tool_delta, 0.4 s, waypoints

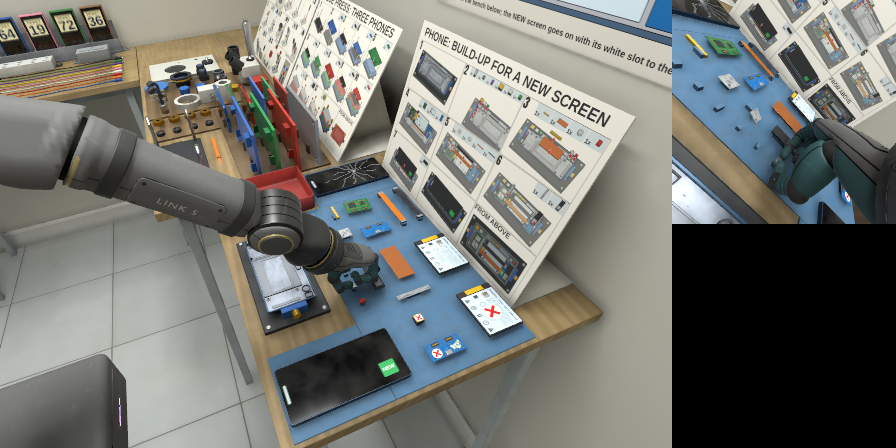R 6 500 410, 0 100 0, 92 0 38, 0, tips 15 30 90, 16 48 91, 6 36 60. Base. Camera 508, -3 66 75, 100 5 0

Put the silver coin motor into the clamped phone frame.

R502491478503503500501t500502500i500498500m500500498 B500500500
